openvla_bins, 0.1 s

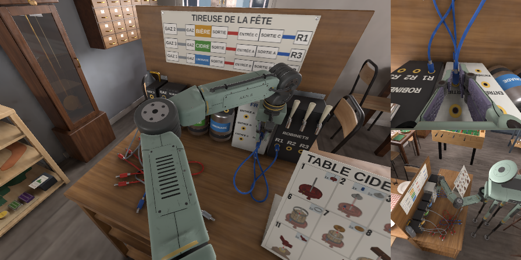R 261 17 655, 6 65 75, -94 -22 27, 14. Base. Camera 563, 0 -78 -63

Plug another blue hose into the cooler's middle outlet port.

129 126 131 128 128 128 0 128 128 128
